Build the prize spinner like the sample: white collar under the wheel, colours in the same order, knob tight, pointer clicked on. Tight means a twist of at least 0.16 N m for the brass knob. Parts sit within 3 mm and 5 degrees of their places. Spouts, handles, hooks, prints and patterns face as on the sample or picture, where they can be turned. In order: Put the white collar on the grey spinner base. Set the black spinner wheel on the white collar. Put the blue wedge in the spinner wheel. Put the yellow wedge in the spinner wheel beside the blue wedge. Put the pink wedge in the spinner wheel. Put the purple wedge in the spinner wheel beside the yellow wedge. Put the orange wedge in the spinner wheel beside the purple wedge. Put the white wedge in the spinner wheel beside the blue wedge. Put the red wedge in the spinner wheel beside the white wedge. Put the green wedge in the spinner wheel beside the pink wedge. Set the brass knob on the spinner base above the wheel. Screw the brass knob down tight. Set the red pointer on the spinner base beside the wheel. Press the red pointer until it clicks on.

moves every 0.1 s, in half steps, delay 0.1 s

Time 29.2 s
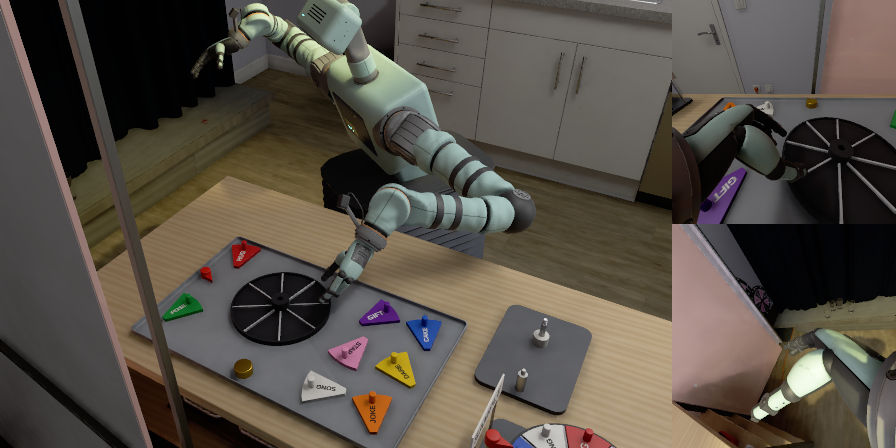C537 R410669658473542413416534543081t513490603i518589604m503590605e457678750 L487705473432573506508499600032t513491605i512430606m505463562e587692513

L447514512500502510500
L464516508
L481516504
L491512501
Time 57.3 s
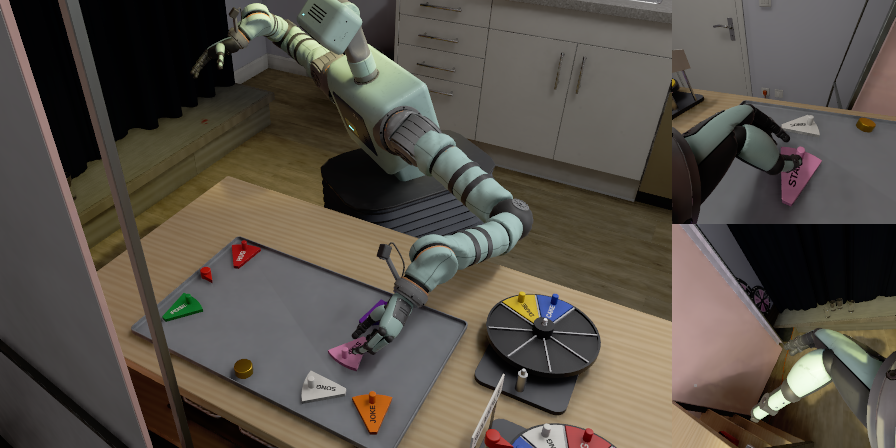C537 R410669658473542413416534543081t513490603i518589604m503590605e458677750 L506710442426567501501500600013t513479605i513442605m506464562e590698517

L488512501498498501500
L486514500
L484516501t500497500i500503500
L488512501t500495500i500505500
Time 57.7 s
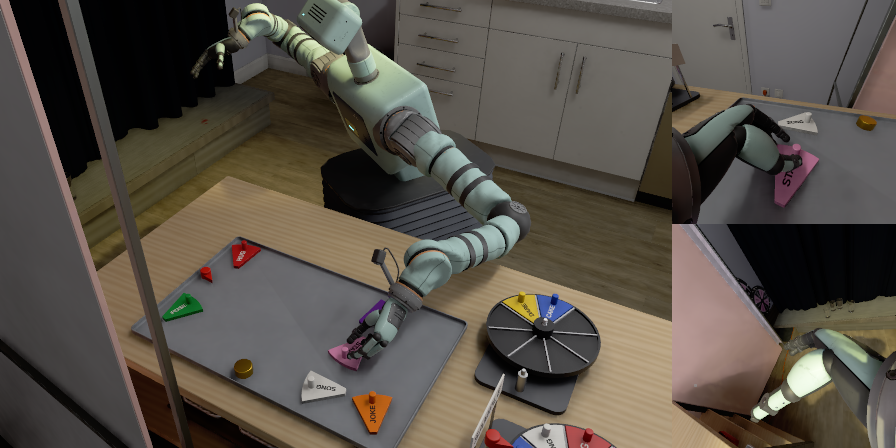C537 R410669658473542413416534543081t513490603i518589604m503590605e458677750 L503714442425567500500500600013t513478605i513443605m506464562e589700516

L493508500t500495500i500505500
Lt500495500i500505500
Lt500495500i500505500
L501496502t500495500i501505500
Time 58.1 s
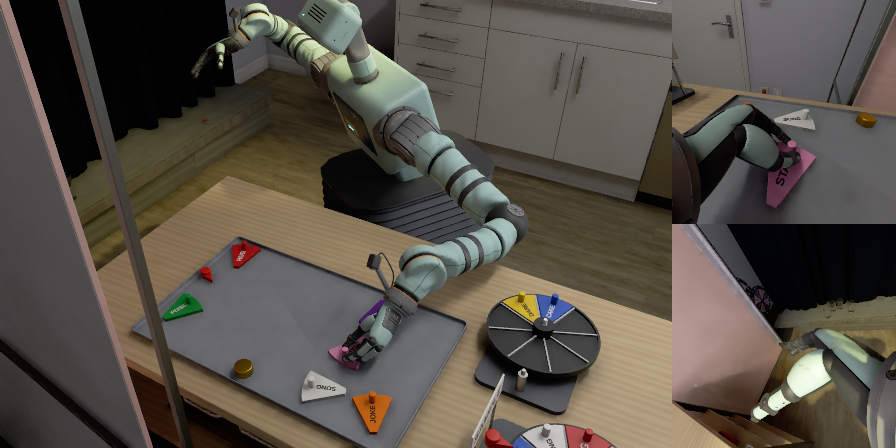C537 R410669658473542413416534543081t513490603i518589604m503590605e458677750 L502716442425567500500500600004t513473605i513449606m506464562e588700515

Lt500495500i501506500
Lt500497499i500504499
Lt501492497i501508497m500500498
Lt501487495i502513494m500500497
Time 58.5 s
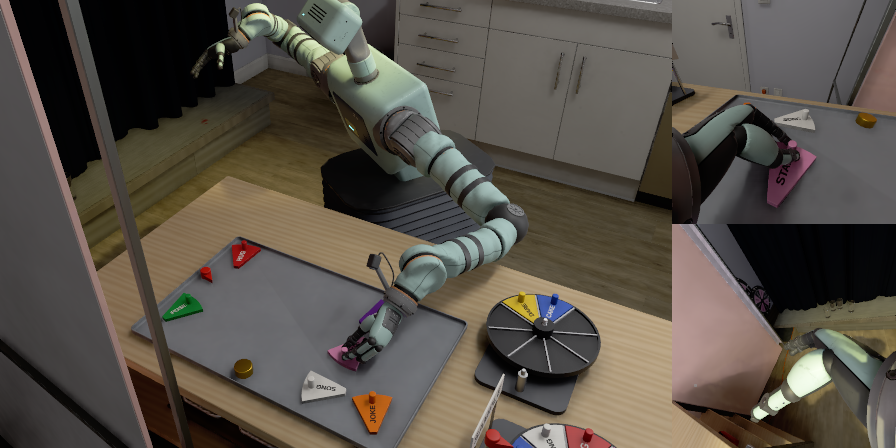C537 R410669658473542413416534543081t513490603i518589604m503590605e458677750 L502716442425567500500500600001t513471605i513451606m506464562e588700515

L501492502t501486495
L501476502t501486495i502514495m500500497
L504458502i502513495m500500497
L520442501500498500500t501490497i501509497
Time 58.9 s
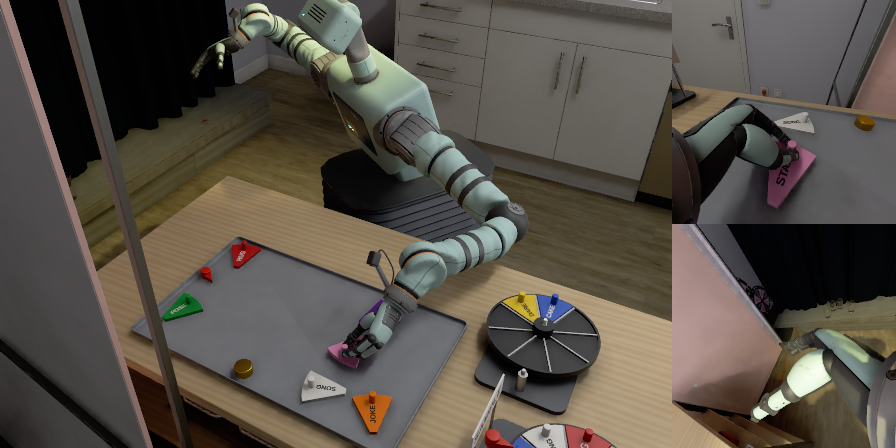C537 R410669658473542413416534543081t513490603i518589604m503590605e458677750 L502711441425567500500500600000t513470604i513451605m506464558e588698515

L539434497500494500500t501494498i501506498m500500497
L567442495498486501500
L588458494497476502500t501492498i501508498m500500498
L599470493495470503500t501490497i501509497m500500498
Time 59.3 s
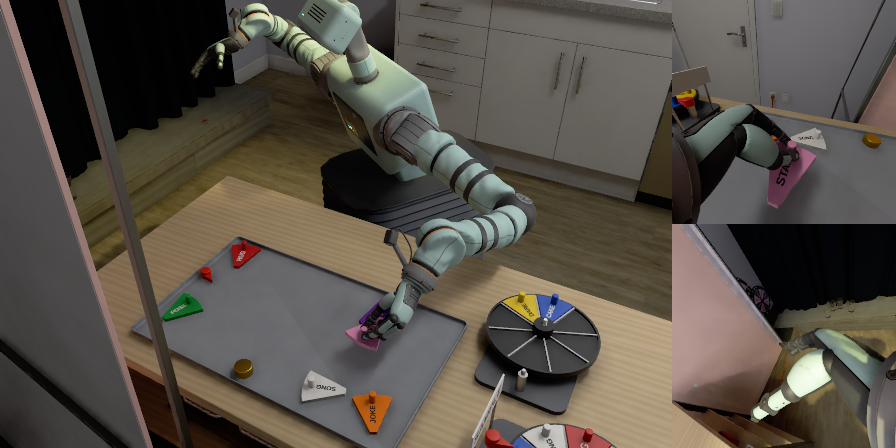C537 R410669658473542413416534543081t513490603i518589604m503590605e458677750 L515700440425566491490501599001t513471604i513451605m506464556e594696519

L603476491495466503500t502489497i502511497
L603480491496464501500t502488496i502512496m500499498
L604482489496464501500t502487495i503513495
L604484489494466502500t501486495i502514494
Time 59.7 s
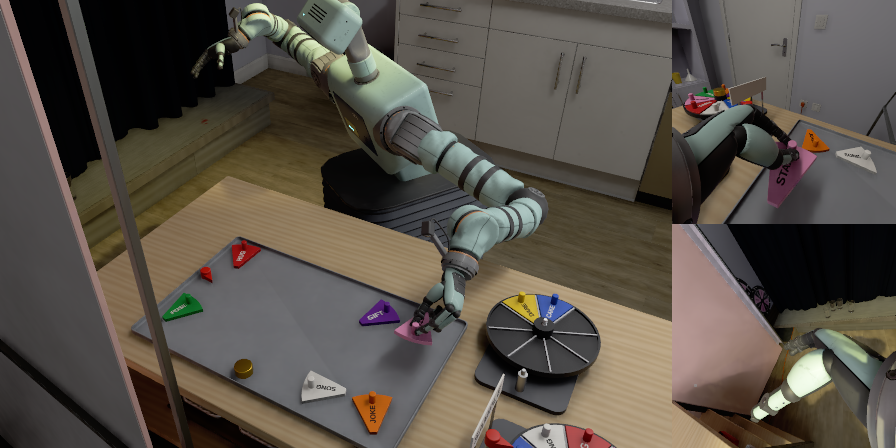C537 R410669658473542413416534543081t513490603i518589604m503590605e458677750 L535696437429565473467504594001t513471604i513451606m506463554e600697525

L605488491494466502500
L605492491496464501500t502486495
L604494489496464501500i502513495
L604496489496466501500
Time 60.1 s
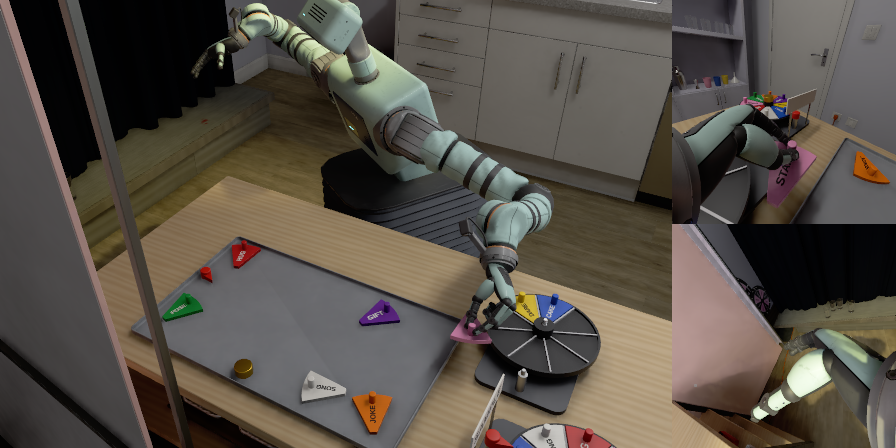C537 R410669658473542413416534543081t513490603i518589604m503590605e457677750 L561694434439562451442507581001t513470604i513452605m506463553e607700534

L603498491494466499500
L600500490494466499500
L597500490494466499500
L588504491496472501500
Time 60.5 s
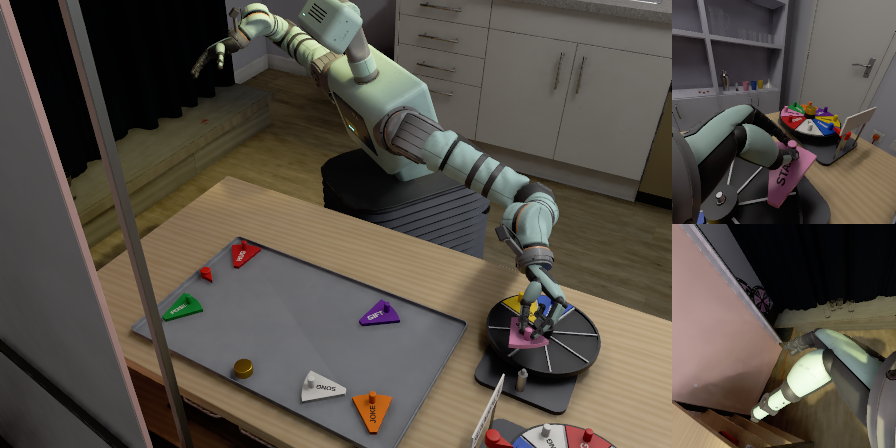C537 R410669658473542413416534543081t513490603i518589604m503590605e457677750 L584694431454560435423510563001t513470604i513452605m506463553e608702538

L572508492497480499500
L554516494499488498500
L538524496499494498500t501490497i501509497m500500499
L519524499t501494498i501506498
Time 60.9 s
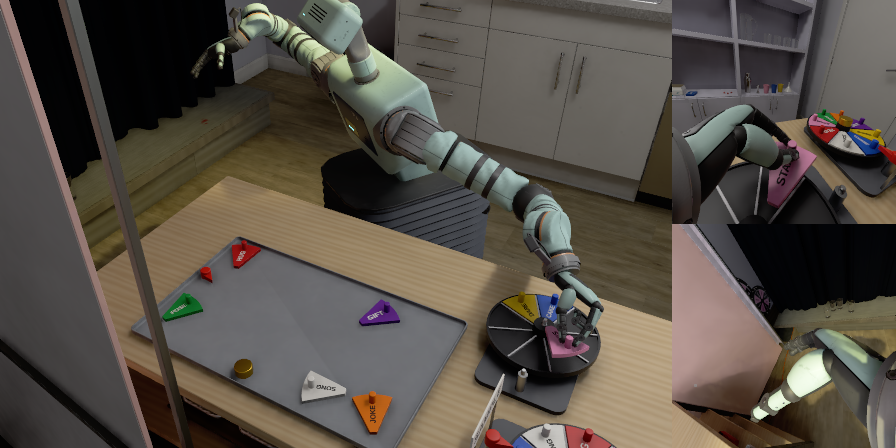C537 R410669658473542413416534543081t513490603i518589604m503590605e457677750 L596697429460560430418511556001t513470604i513452605m506463553e609704539

L506518501m500500501
L501508502
Li501506498
hold
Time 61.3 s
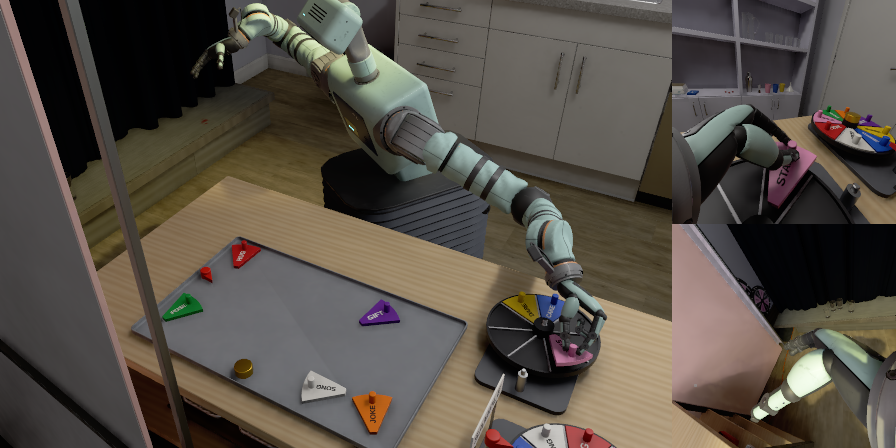C537 R410669658473542413416534543081t513490603i518589604m503590605e457677750 L597701428461559430417511555002t513471604i513451605m506463554e608706540

hold
L504506502504500502500
L506516501507502503500
L504516502
L501512502
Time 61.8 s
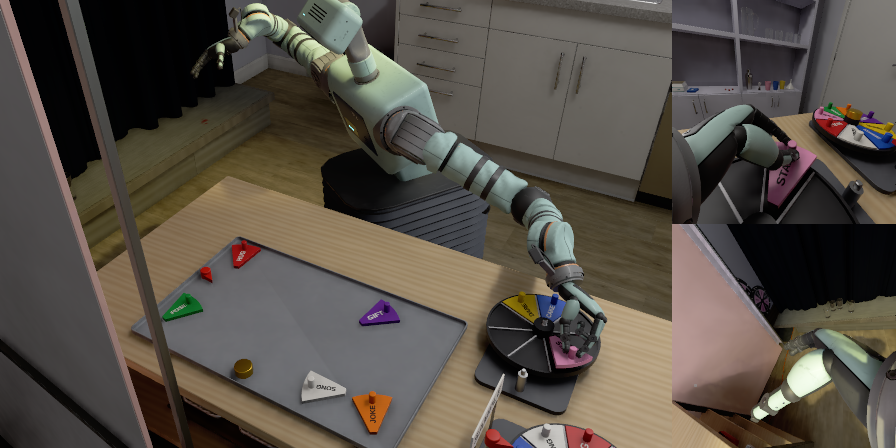C537 R410669658473542413416534543081t513490603i518589604m503590605e457677750 L597703429460561432418508556002t513471604i513451605m506463554e608707540

L499506506503500501500
L498504508504500502500
L500502507507500503500
L501502504512500504500
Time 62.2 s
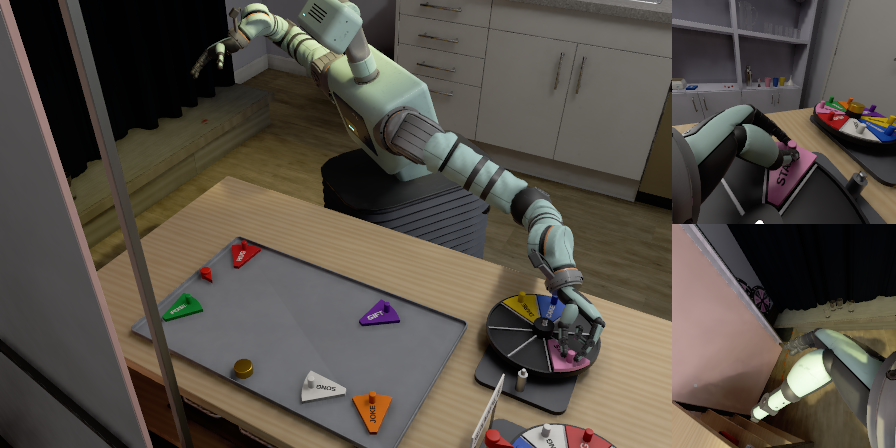C537 R410669658473542413416534543081t513490603i518589604m503590605e457677750 L597706429459562433418506556002t513471604i513451605m506463554e609707540

L501502502515500504500
L502504499515500504500
L502502499509500503500
L503498501503502501500
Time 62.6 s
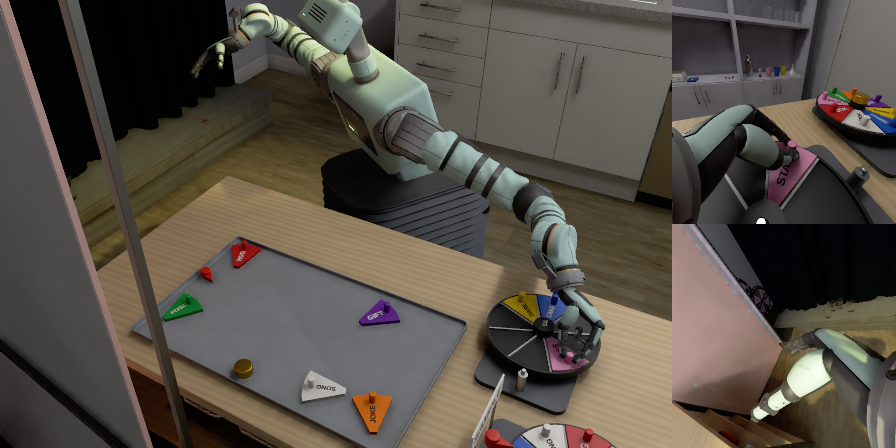C537 R410669658473542413416534543081t513490603i518589604m503590605e457677750 L597707429457568440418498557002t513471604i513451605m506463554e609703538

L500498500502506499500
L494498499500512500500
L488498496500522500500
L484498494500528500500
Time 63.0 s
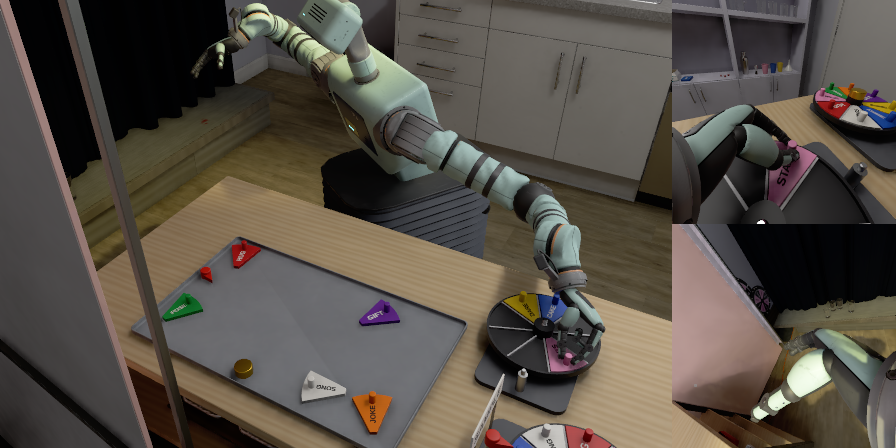C537 R410669658473542413416534543081t513490603i518589604m503590605e457677750 L596707429453568444422498562002t513471604i513451605m506463554e609702538

L481496496500532500500
L482496498498532501500
L482496498498532501500
L483498500500532500500
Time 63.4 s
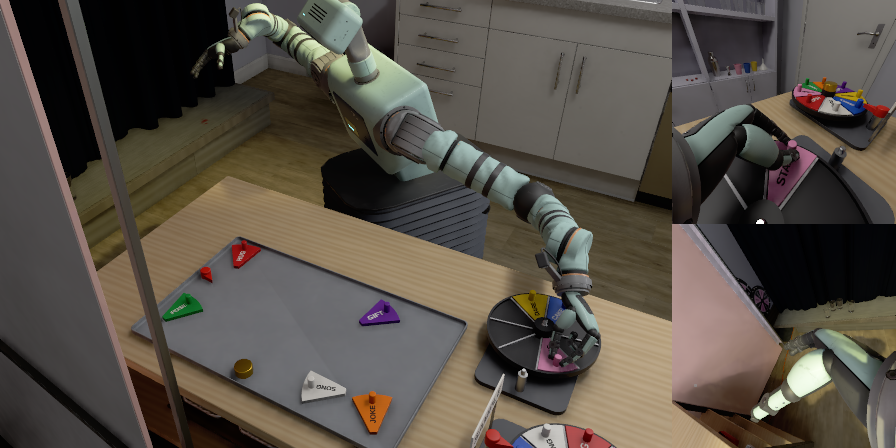C537 R410669658473542413416534543081t513490603i518589604m503590605e457677750 L591707429441568456439498579002t513471604i513451605m506463554e608701536

L481498501500530500500
L481496501500530500500
L482496502500532500500
L482498505500532500500
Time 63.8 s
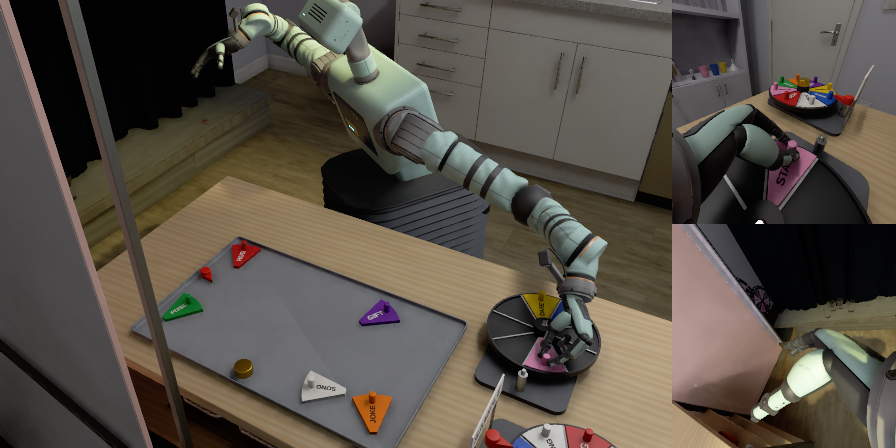C537 R410669658473542413416534543081t513490603i518589604m503590605e457677750 L586707429433568472459498591002t513471604i513451605m506463554e605701532

L480496506500532500500
L481496508500532500500
L481496508498532501500
L484496508498530501500
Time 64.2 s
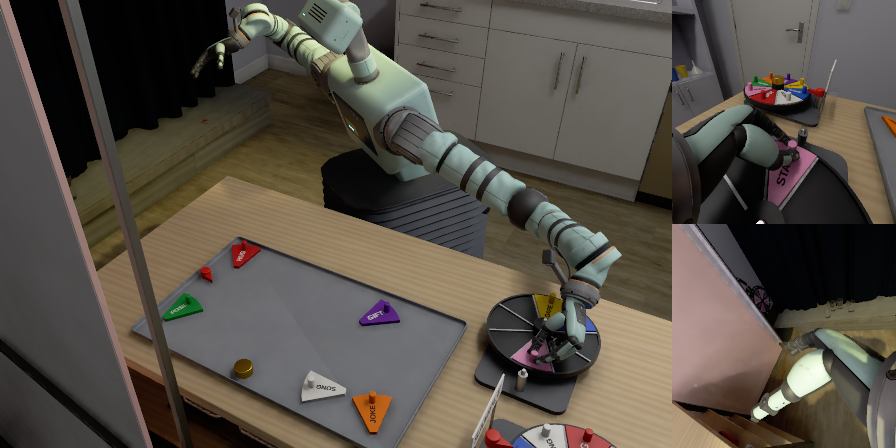C537 R410669658473542413416534543081t513490603i518589604m503590605e457677750 L582707431428568487480498598002t513471604i513451605m506463554e603700529

L485496510500530500500
L485498510500530500500t501495499i501505499
L488498511500524500500t500498500i500502500
L493496507502514499500t500501500i500499500
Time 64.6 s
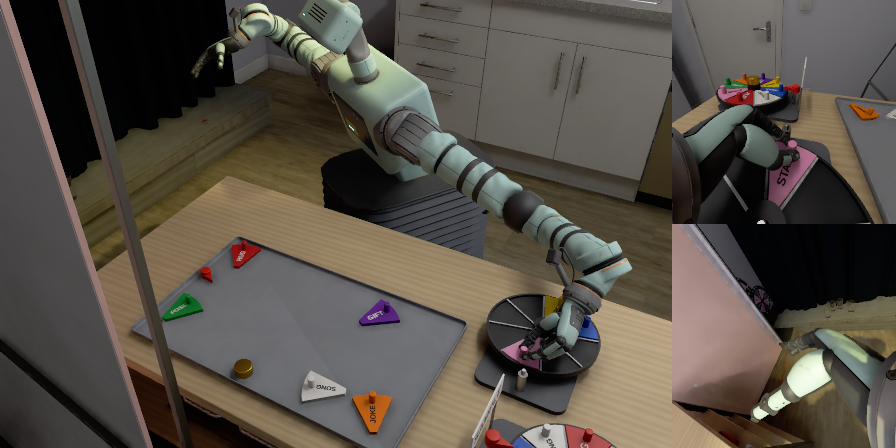C537 R410669658473542413416534543081t513490603i518589604m503590605e457677750 L578707433426568505506498600002t513472604i513451606m506463554e598697522

L498496504500506500500t500501500i500499500
L499498503500502500500t500502500i500498500
Lt500502500i499497500
L501496502t500506500i499494500m500500501
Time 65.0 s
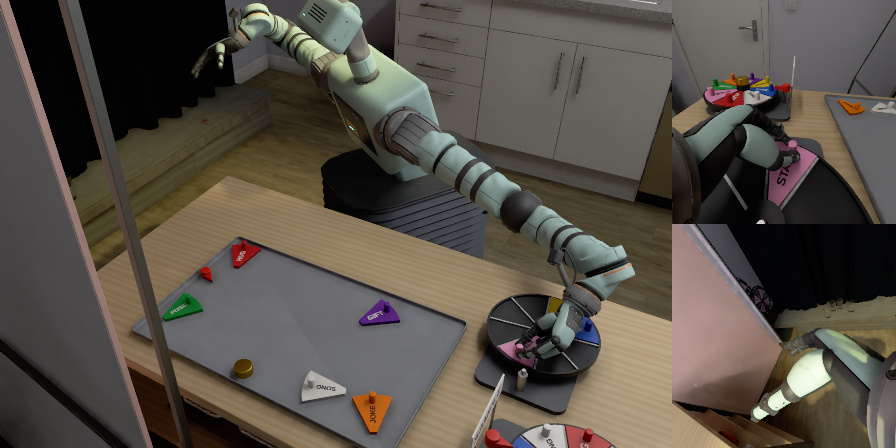C537 R410669658473542413416534543081t513490603i518589604m503590605e457677750 L577707434427568509510498599005t513473605i513449606m506462554e597697522

Li499494500m500501504
Lm500500504
Lm499499504
Lm499499503
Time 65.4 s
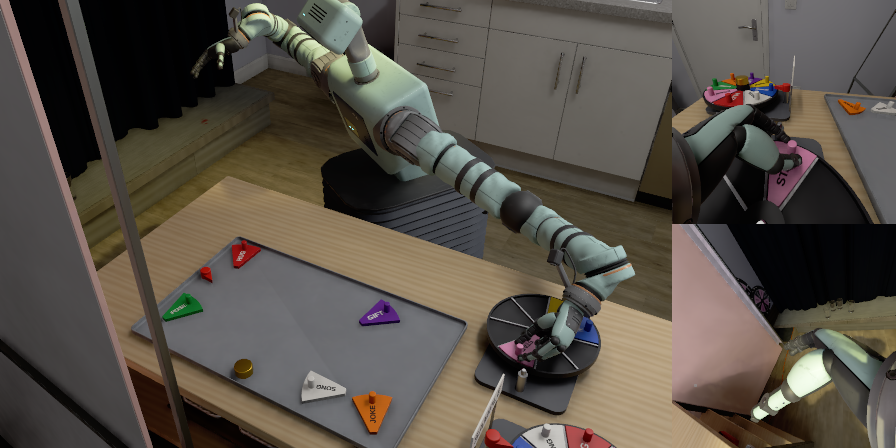C537 R410669658473542413416534543081t513490603i518589604m503590605e457677750 L577707434427568509510498599012t513478605i512444606m506463557e597696522

L502492503
L507476503m500500502
L500460507
L480456524
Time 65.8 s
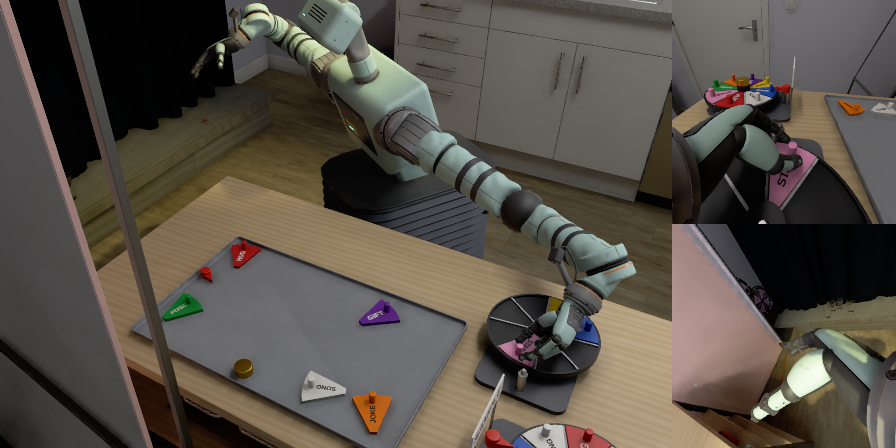C537 R410669658473542413416534543081t513490603i518589604m503590605e457677750 L578706434427568509510498599014t513479605i512443606m505462560e597695521

L455462540m500500501
L435476554499500498500
L424490562
L417498564m500501501
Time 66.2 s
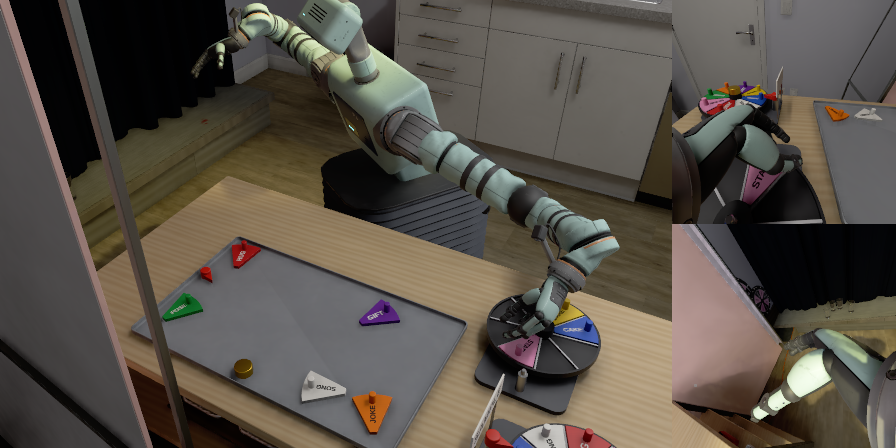C537 R410669658473542413416534543081t513490603i518589604m503590605e457677750 L567698443428569508509499600014t513479605i512443606m505462561e605699531

L416504562500500500500e514528531
L416508562e509528528
L419512562500502500500m500500501e507524524
L422514560499502498500
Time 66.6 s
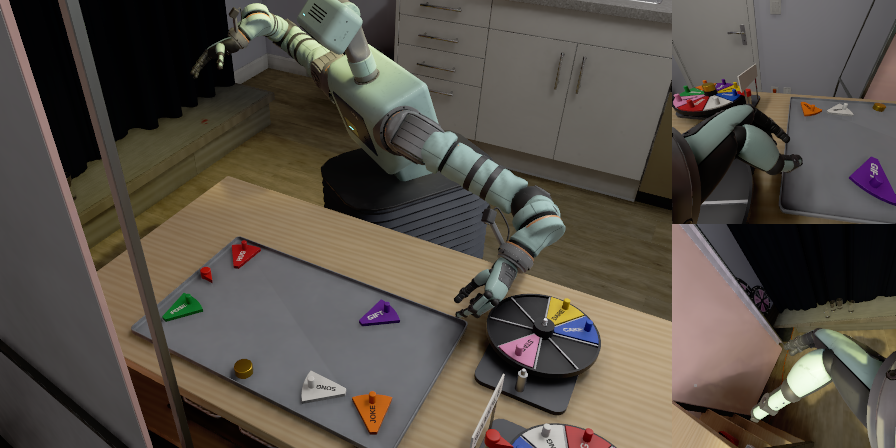C537 R410669658473542413416534543081t513490603i518589604m503590605e457677750 L551700455429570507509499600013t513479605i512443606m505463562e607703536

L428516554
L435518547500500500500
L447520539
L460522527
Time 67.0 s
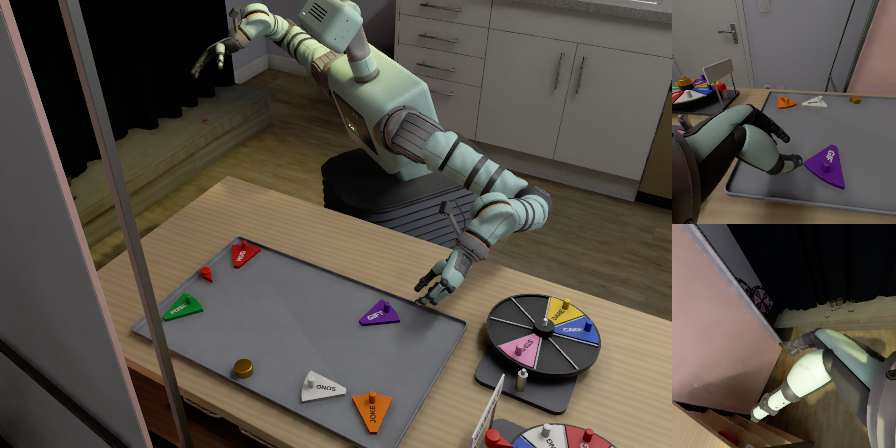C537 R410669658473542413416534543081t513490603i518589604m503590605e458677750 L533704467430571506509500600013t513479605i512443606m505463562e608707540

L471520518
L482516510
L492512506
L498506501
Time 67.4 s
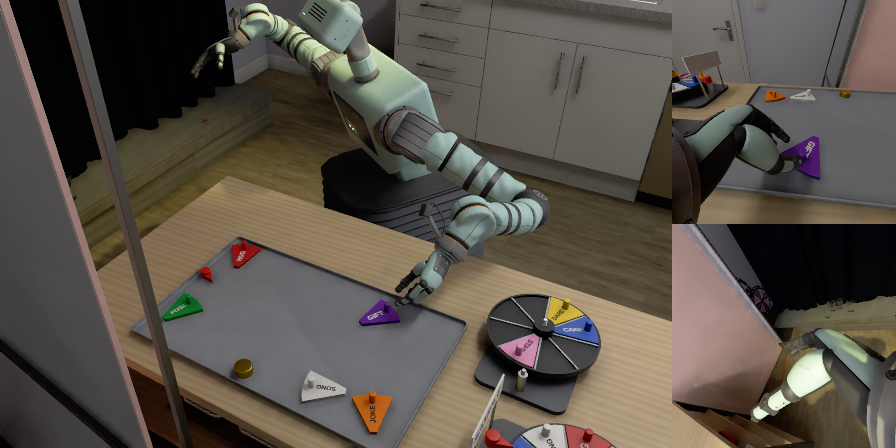C537 R410669658473542413416534543081t513490603i518589604m503590605e458677750 L527709470430571507509500600013t513479605i512443606m505463562e607709540

hold
hold
L497504502e493512497
L489514502
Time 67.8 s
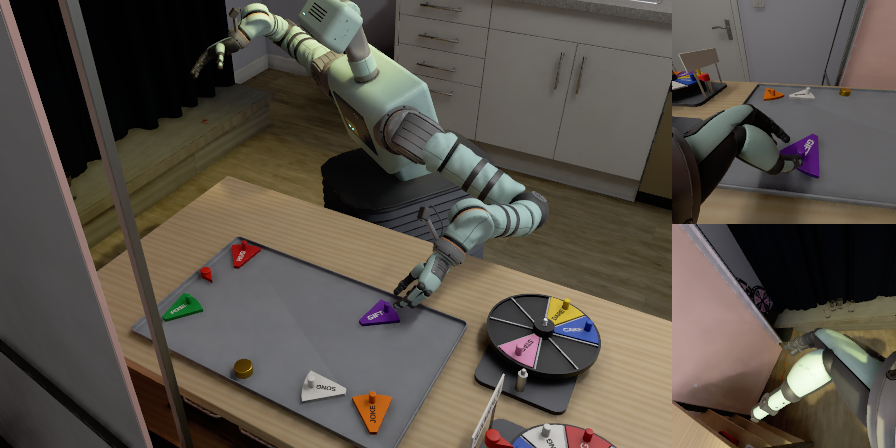C537 R410669658473542413416534543081t513490603i518589604m503590605e458677750 L527710470429571507509500600013t513479605i512443606m505463562e607711540

L486518500497500499500
L487516502t500497500i501505500
L489512502t500494500i501507500
L492508503i501507500
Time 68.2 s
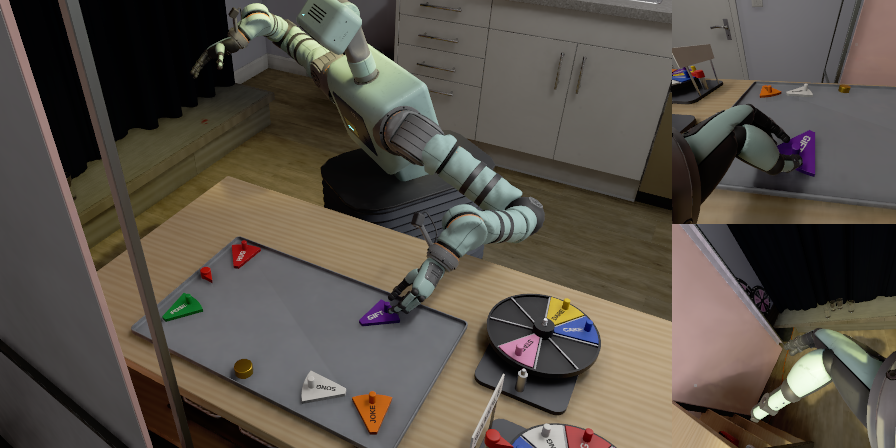C537 R410669658473542413416534543081t513490603i518589604m503590605e457677750 L524714471430571506509501600011t513478605i513445606m505463562e605714540

L497504502t500495500i501507500
Lt500495500i501507500
Lt500495500i501507500
Lt500497499i500505498
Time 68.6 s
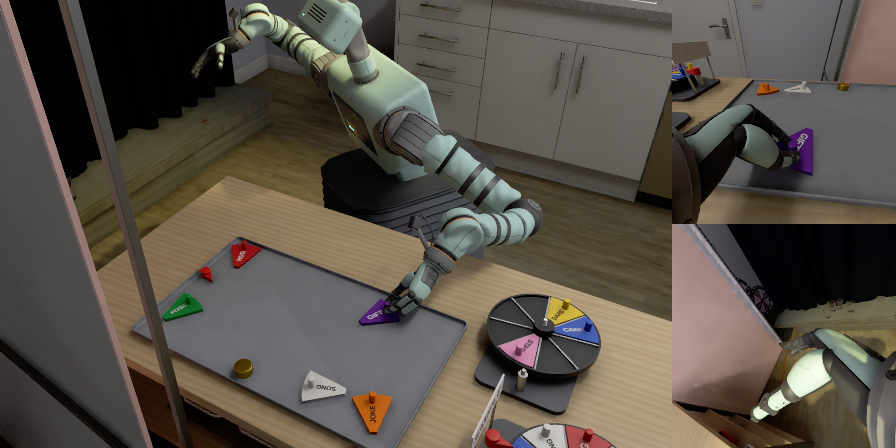C537 R410669658473542413416534543081t513490603i518589604m503590605e457677750 L523716471430571506509501600003t513473605i514451607m505463563e605714540

Lt500492497i501510496m500500498
Lt501486495i502513494m500500497
Lt501483494
L501494502m500500497
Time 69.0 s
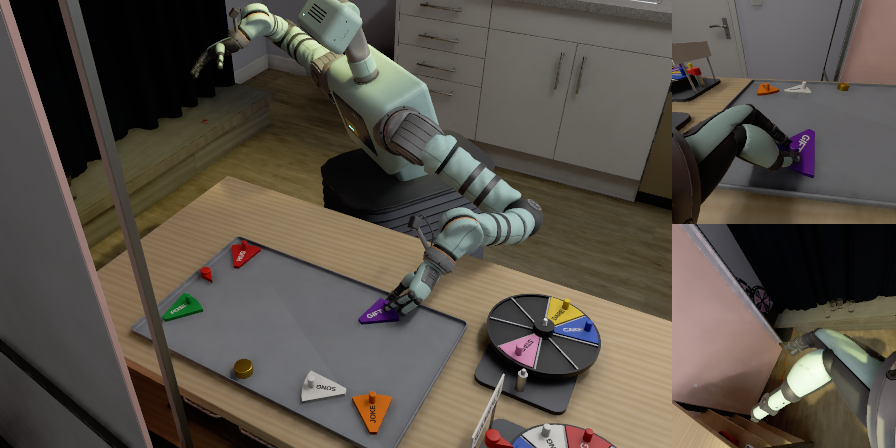C537 R410669658473542413416534543081t513490603i518589604m503590605e457677750 L523716471430571506509501600002t513473605i514455606m505463560e605714540

L501478502t502485495m500500497
L504460502i502513494
L516442501500498500500
L532432500502494499500t502487496m500500497
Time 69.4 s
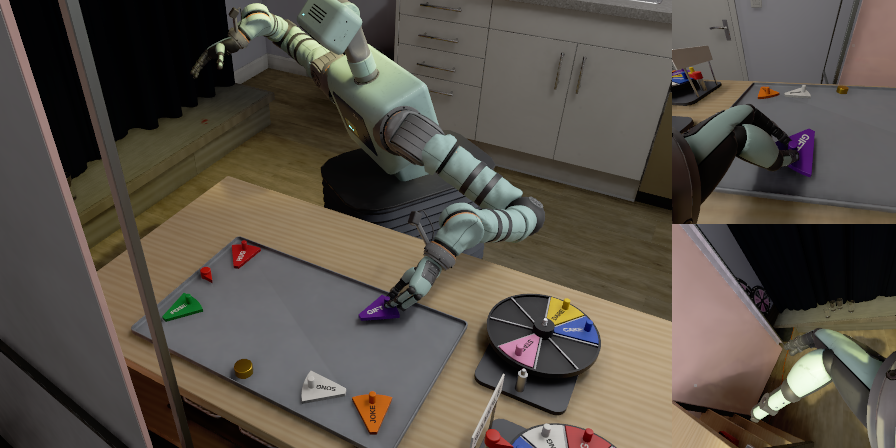C537 R410669658473542413416534543081t513490603i518589604m503590605e457677750 L524710471430571506509500600001t512472604i513453605m505463557e606709538

L550440502502482499500e522464511
L563454503502470499500
L568466504503466498500m500500498
L571474505502466496500
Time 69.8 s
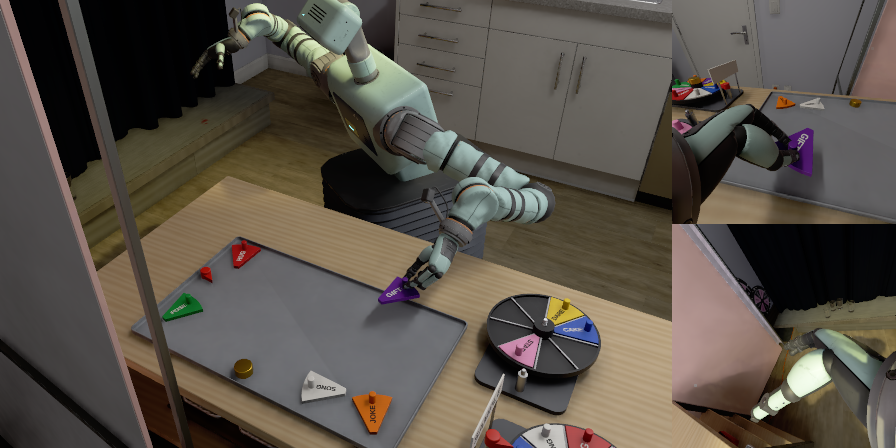C537 R410669658473542413416534543081t513490603i518589604m503590605e457677750 L533700471430572498496499600001t512472604i513453605m505463555e611703541

L572480502502466496500
L572484502503464498500e522476536
Re499500498 L572486502503464498500e518478534
L574488503505464497500e518478534
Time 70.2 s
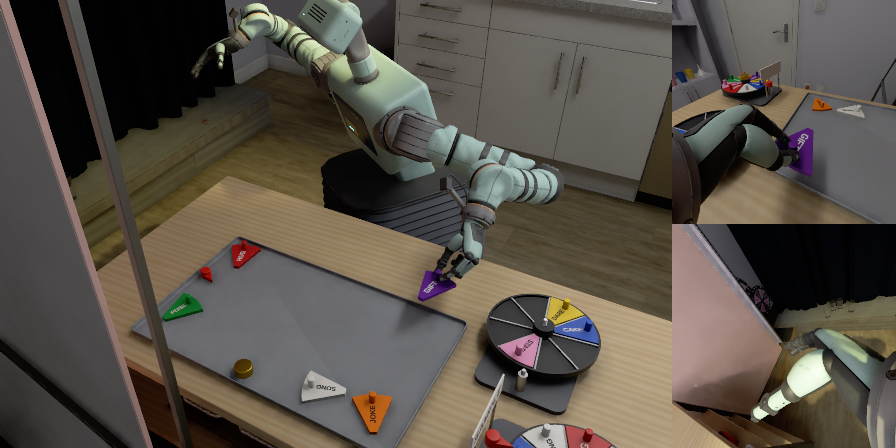C537 R410669658473542413416534543081t513490603i518589604m503590605e458677750 L551695470436574479466497594001t512472604i513453605m505463554e617695552

L572492502505466497500
L572494502503466498500
L574496503503464498500e508488526
L572496502506464498500e504504517
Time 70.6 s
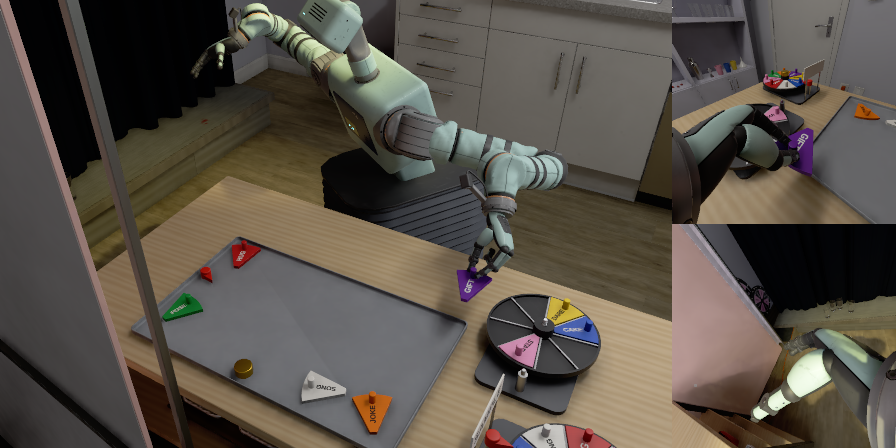C537 R410669658473542413416534543081t513490603i518589604m503590605e457677750 L567694470444576465442495582001t512472604i513453605m505463554e620691559

L569498501504466499500e503502515
L568500500504468499500e506490515
L564504502504472499500e503498512
L557508502503476498500e498522504
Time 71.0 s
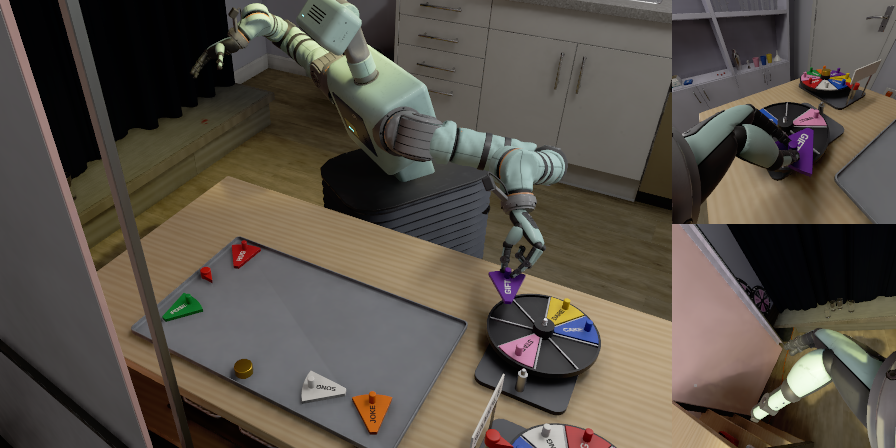C537 R410669658473542413416534543081t513490603i518589604m503590605e457677750 L582694470455577456424493565001t512472604i513453605m505463554e621692562

L544516501502484499500e494534502
L530522499
L519522499
L506518501
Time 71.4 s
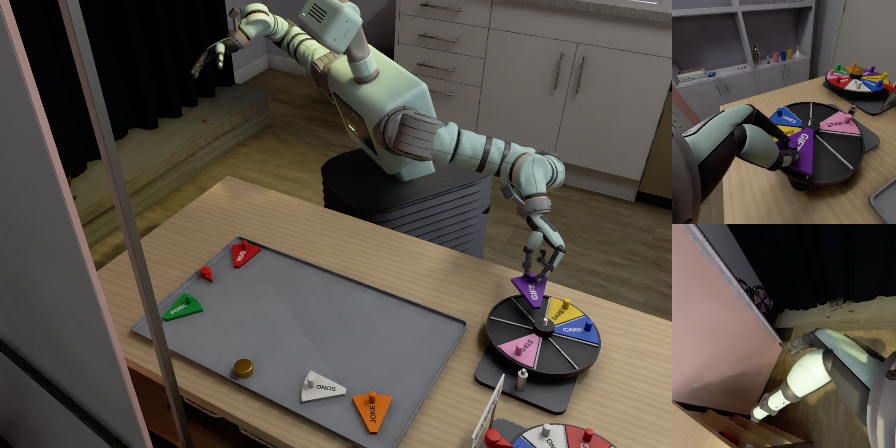C537 R409669658473542413416534543081t513490603i518589604m503590605e457677750 L591698470459578452418492557001t512472604i513453605m505463554e620697563

L501508502500498500500
hold
hold
L504508502503500501500
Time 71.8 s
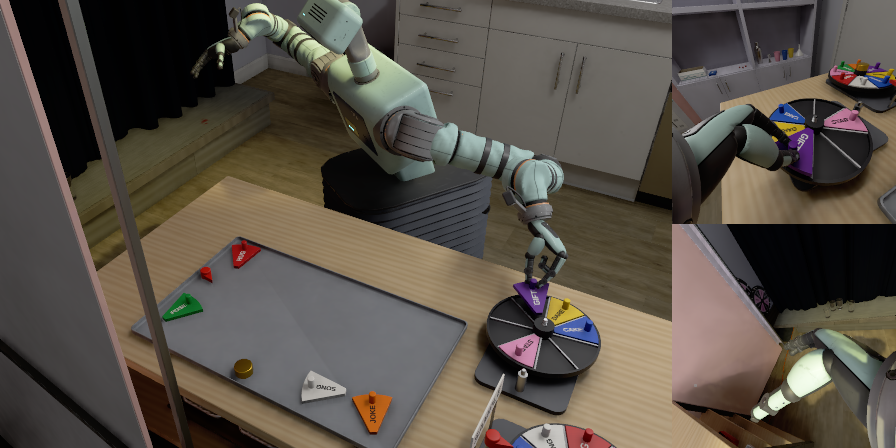C537 R410669658473542413416534543081t513490603i518589604m503590605e457677750 L591700470460578452418492556001t512472604i513453605m505463554e620699563

L507516503507498503500
L506516501
L503512498
L502508496497500499500
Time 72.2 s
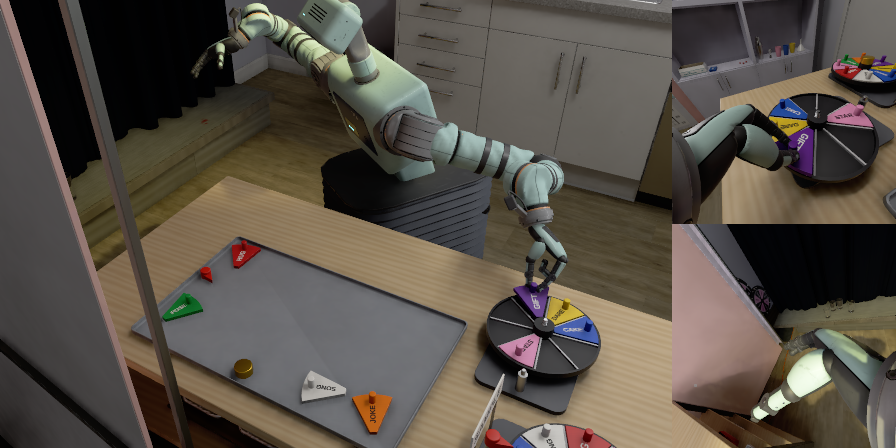C537 R410669658473542413416534543081t513490603i518589604m503590605e457677750 L592704470459579454417490555001t512472604i513453605m505463554e619700564

L501506494496500501500
L502506496491500501500
L502506499486500500500
L501506502484500499500
